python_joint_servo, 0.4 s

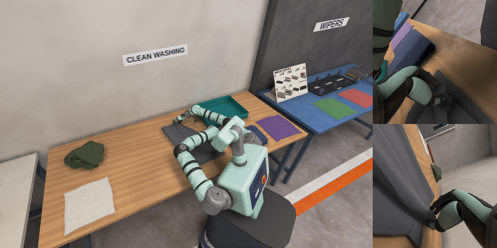R joints 71 54 -32 58 120 -55 -60, 760 -286 35, 52 11 -85, 39 86 35, 21, tips 12 22 104, 18 56 105, 3 56 105. L joints 121 7 -82 87 124 -70 2, 329 -211 31, 14 23 -96, 47 84 27, 19, tips 12 -23 104, 18 -55 105, 4 -54 105. Torso joints 116. Base. Camera -30 634 1064, 45 -61 -65, -81 -59 -2
right.servo_j([1.235, 0.947, -0.562, 1.009, 2.093, -0.967, -1.044])
right.gripper.move(0.021)
right.move_thumb(0.012, 0.022, 0.104)
right.move_index(0.018, 0.056, 0.105)
right.move_middle(0.003, 0.056, 0.105)
left.servo_j([2.104, 0.118, -1.428, 1.515, 2.164, -1.218, 0.032])
left.gripper.move(0.019)
left.move_thumb(0.012, -0.023, 0.104)
left.move_index(0.018, -0.055, 0.105)
left.move_middle(0.004, -0.054, 0.105)
torso.move(0.116)
base.move(0.000, 0.000, 0.000)

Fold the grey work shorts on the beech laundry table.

right.servo_j([1.227, 0.956, -0.554, 1.015, 2.100, -0.974, -1.047])
right.gripper.move(0.032)
right.move_thumb(0.012, 0.016, 0.104)
right.move_index(0.018, 0.062, 0.105)
right.move_middle(0.003, 0.062, 0.105)
left.servo_j([2.079, 0.122, -1.419, 1.522, 2.138, -1.179, 0.033])
left.gripper.move(0.030)
left.move_thumb(0.012, -0.017, 0.105)
left.move_index(0.018, -0.062, 0.105)
left.move_middle(0.003, -0.062, 0.105)
